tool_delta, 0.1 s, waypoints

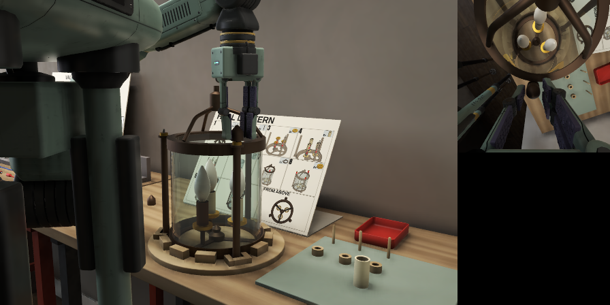R 17 92 774, 0 100 0, 89 -1 46, 32. Base. Camera 367, 0 18 98, 100 0 0

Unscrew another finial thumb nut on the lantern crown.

R500499501500500523499 B500500500
